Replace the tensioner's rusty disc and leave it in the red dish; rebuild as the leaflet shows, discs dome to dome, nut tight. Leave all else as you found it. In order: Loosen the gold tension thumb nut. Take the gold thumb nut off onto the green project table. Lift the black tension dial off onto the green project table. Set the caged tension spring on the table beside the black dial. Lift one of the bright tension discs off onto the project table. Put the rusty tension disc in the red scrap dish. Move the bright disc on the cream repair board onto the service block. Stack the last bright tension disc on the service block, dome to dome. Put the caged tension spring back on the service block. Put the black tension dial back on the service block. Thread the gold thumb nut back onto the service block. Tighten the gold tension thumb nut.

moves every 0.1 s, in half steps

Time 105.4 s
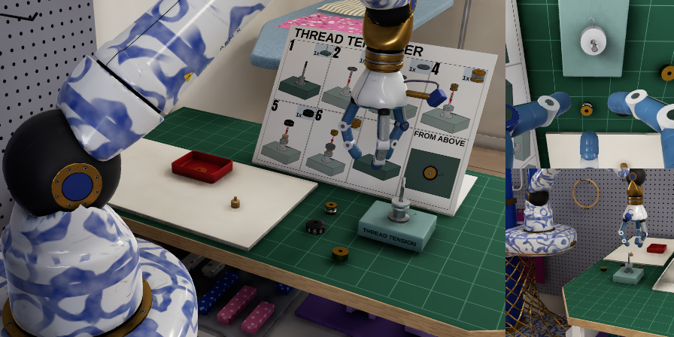C525 R550607491500600500415500448039t500472646i524514646m476513647e508513428

R435558544
R448572536
R469578522500498500500
R483568510
R492542504
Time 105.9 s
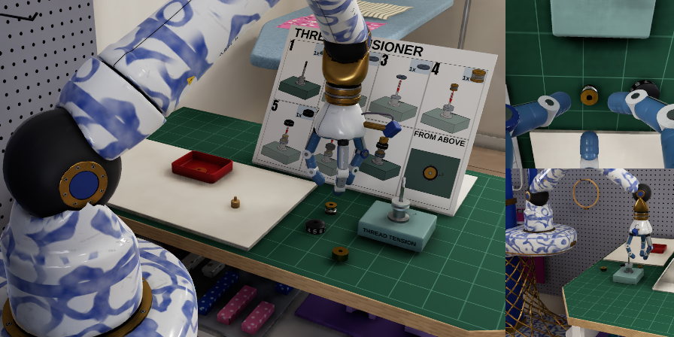C525 R538623499500600499416500446039t500472646i524514646m476513647e508519436

hold
hold
hold
R500514500
R500528500
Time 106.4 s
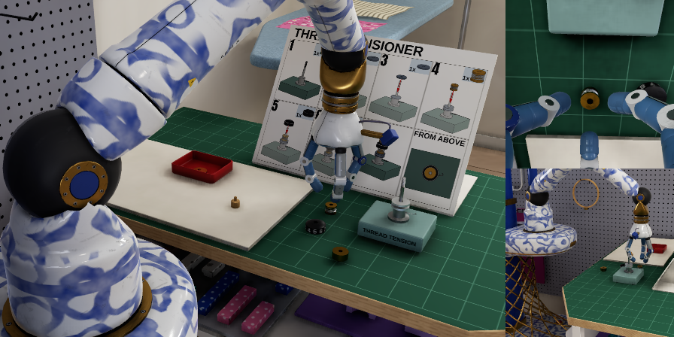C525 R538627499500600500416500446039t500472646i524514646m476513647e508521437

R500532500
R500528500
R500522500
R500516500
R500508500
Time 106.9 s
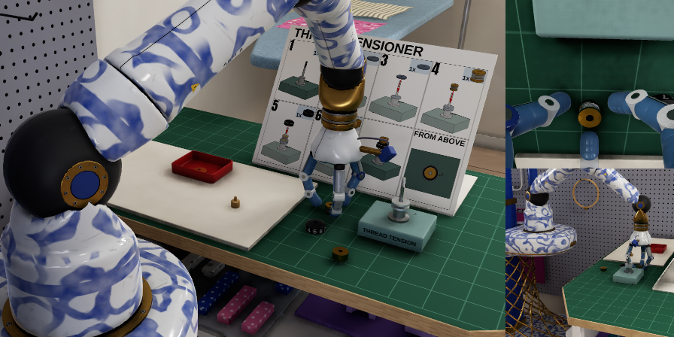C525 R538634499500600500416500446039t500472646i524514646m476513647e510524439

hold
hold
Rt500503500i499499501m503499500
Rt500505500i497498501m505498500
Ri496498500
Rt500505500i495497500m505497500
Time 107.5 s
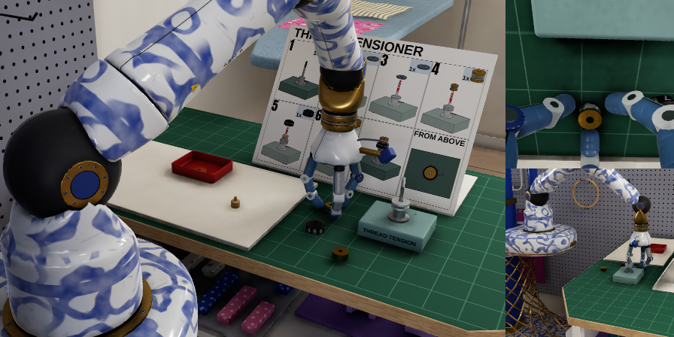C525 R538634499500600500416500446031t500477646i521512647m480512647e510524439

Rt500505500i495497500m504497500
Rt500505500i495498500m504497500
Rt500505500i495497500m505497500
Rt500505500i495497500m505497500
Rt500505500i495497500m505497500
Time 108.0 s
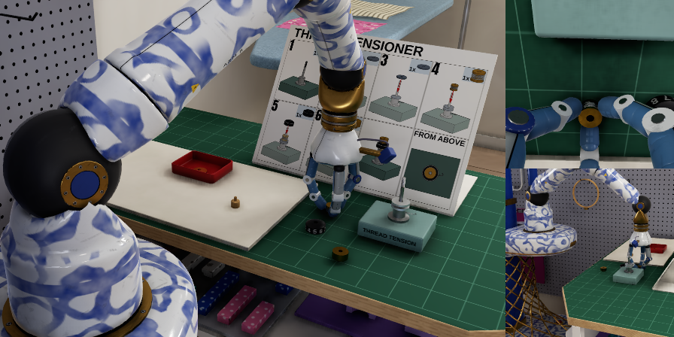C525 R538634499500600500416500446017t500484647i515509647m485508647e510524439

Rt500501499i497498498m503499498
Rt500504498i494496496m507497496
hold
Rt500504498i494497497m505497497
R500496500
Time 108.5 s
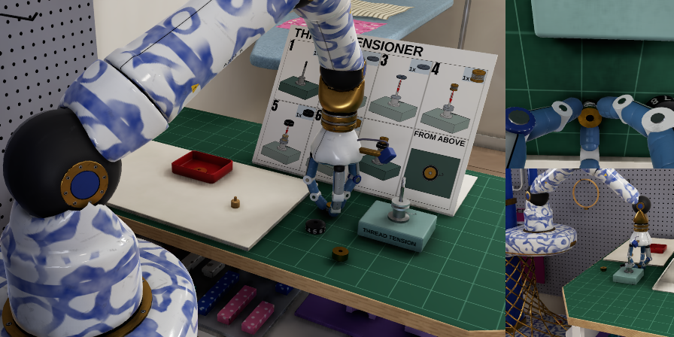C525 R538634499500600500416500446016t500484647i514508647m486508646e510524439

R500490500e493492502
R500484500
R500480500
R501478498
R500476500
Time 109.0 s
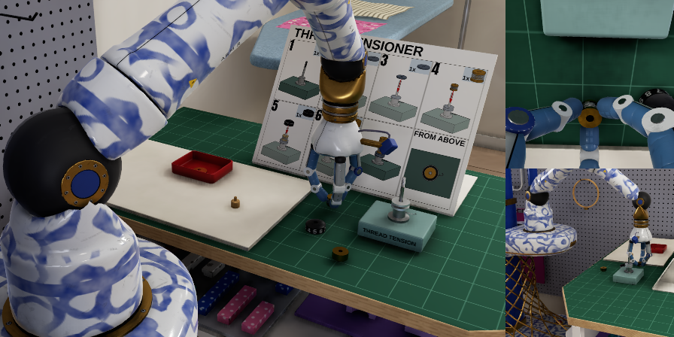C525 R538630499500600500416500446016t500484646i514508647m486508646e509522438

R498484499
R500494500
hold
hold
R501462498
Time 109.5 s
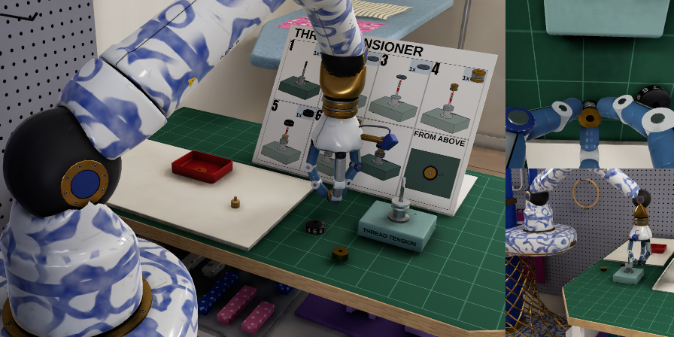C525 R538628499500600500416500446016t500484646i514508647m486508646e508521438

R506426495
R519408484
R536414474499502502500
R554428463
R566446454
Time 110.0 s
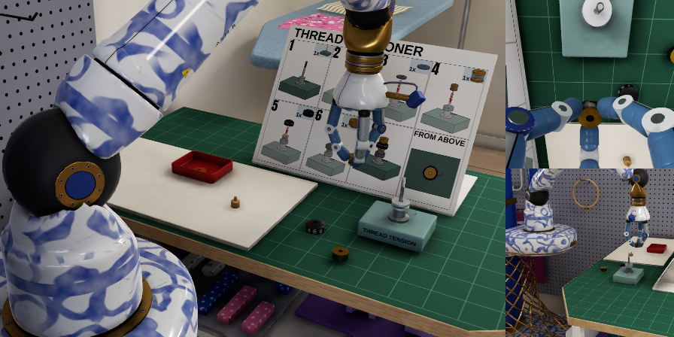C525 R547607493500600500415500447016t500484646i514508647m486508646e507513430

R571468451500502500500
R569486454
R553504465
R535516476
R516514489
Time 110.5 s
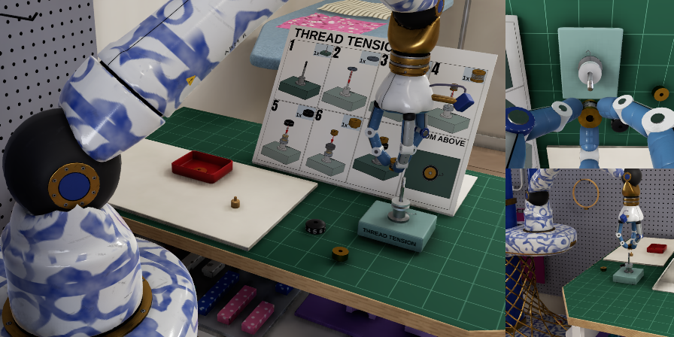C525 R561606484500600500415500448016t500484646i514508647m486508646e512515425

R505504496
hold
hold
R500500500
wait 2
R508500496
R513502492
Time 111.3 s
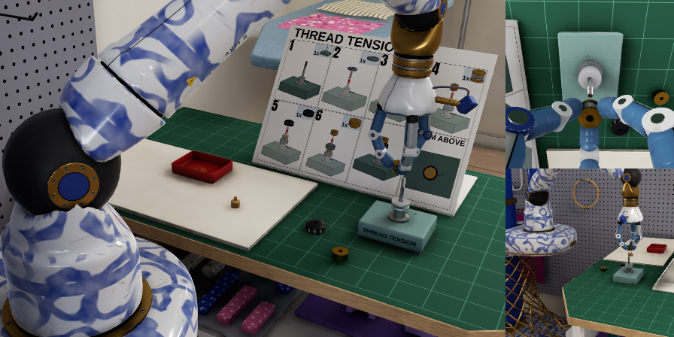C525 R562606483500600500415500448016t500484646i514508647m486508646e513515425

R516502492
R512502494
R505504496
R501506498
R497510500
